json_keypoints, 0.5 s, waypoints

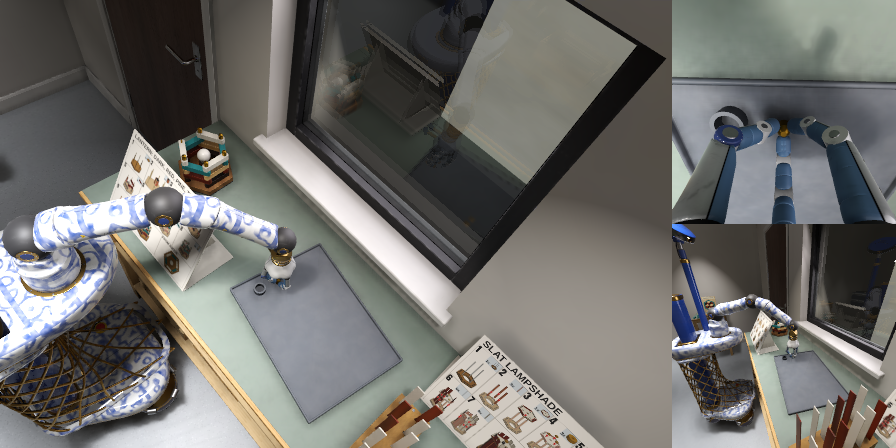R 550 -367 25, 1 1 -100, 78 -63 0, 12, tips 0 -14 146, 12 6 146, -12 6 146. Base. Camera 58 -835 1423, 47 30 -83, 71 -69 15
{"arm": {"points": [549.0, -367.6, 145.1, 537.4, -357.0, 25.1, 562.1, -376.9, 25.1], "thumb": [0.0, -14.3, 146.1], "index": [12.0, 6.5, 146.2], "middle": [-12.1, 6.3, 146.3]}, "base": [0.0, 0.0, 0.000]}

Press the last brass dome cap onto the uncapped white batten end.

{"arm": {"points": [548.9, -364.0, 161.4, 541.9, -357.1, 41.4, 557.4, -369.7, 41.4], "thumb": [0.0, -11.1, 144.6], "index": [6.6, 4.2, 143.9], "middle": [-6.7, 3.3, 143.6]}, "base": [-0.1, 0.0, 0.000]}
